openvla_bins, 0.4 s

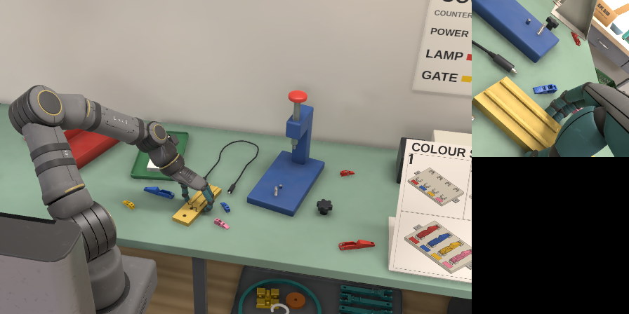R -98 115 1568, 5 75 66, 88 28 -37, 49, tips 12 9 105, 18 70 105, 3 70 106. Base. Camera 1010, 1 -82 -58

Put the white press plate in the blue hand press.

128 122 125 128 128 128 179 128 127 128 128 129 128 128 129 128 128 128 128
